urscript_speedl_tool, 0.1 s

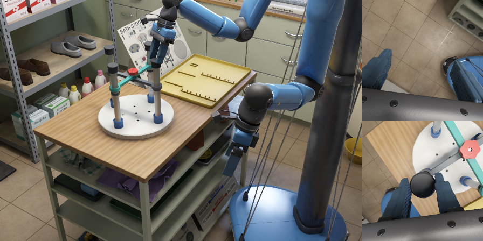R -98 732 1509, -29 94 -20, -56 0 83, 39. L 136 817 995, -30 95 -7, 17 12 98, 94. Base. Camera 1047, 0 56 83, 100 1 0

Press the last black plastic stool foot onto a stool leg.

speedl(in_tool([-0.016, 0.004, 0.046, 0.00, 0.00, 0.00]), a=5) # right
rq_move(176) # right
speedl(in_tool([0.000, 0.000, 0.000, 0.00, 0.00, 0.00]), a=5) # left
rq_move(0) # left
set_base([0.000, 0.000, 0.00])
